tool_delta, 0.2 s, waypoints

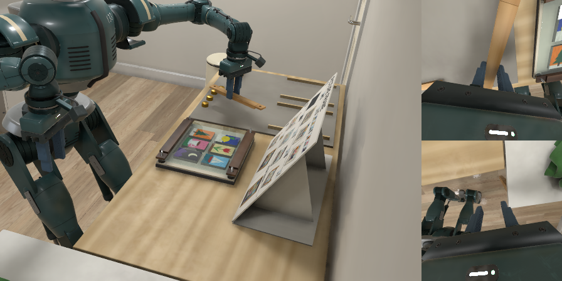R -292 529 787, 2 100 1, -25 2 -97, 40. L 118 614 1365, 1 100 0, -70 1 -72, 25. Base. Camera 1504, 4 51 86, 100 -7 0

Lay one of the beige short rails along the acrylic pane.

R500500500501500501500 L520534500500500532475 B500500500
